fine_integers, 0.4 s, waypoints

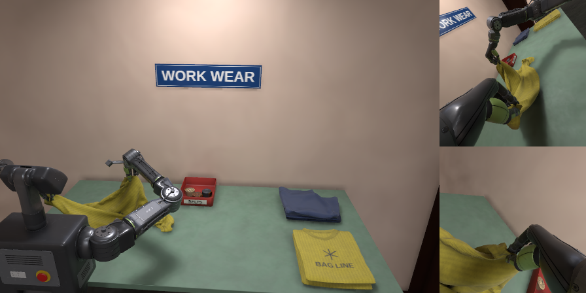R 608 -109 225, 19 7 -98, 90 40 20, 0, tips 15 36 125, 21 50 126, 5 52 126, -13 48 122, -27 49 109. L 374 178 234, 11 -16 -98, -50 84 -19, 0, tips 15 -37 125, 21 -53 126, 2 -49 126, -12 -48 122, -27 -49 110. Base. Camera -830 -663 994, 93 6 -37, 6 -100 0
60783,-10863,22534,16442,25242,2493,3,1468,3592,12538,2085,5034,12563,537,5157,12613,-1283,4783,12197,-2717,4871,10900,37374,17822,23417,-8136,29584,-2790,0,1477,-3742,12500,2145,-5298,12640,168,-4931,12554,-1248,-4783,12184,-2746,-4876,10973,0,0,0

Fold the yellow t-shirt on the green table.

59147,-14577,26727,16452,25194,2524,0,1881,7159,10772,1937,3084,11645,508,4104,12032,-1271,4785,12174,-2718,4865,10899,38502,18490,27290,-8838,28984,-3645,0,1953,-7149,10861,1957,-3295,11706,449,-3989,12023,-1217,-4744,12112,-2745,-4946,10964,-41,-54,-3
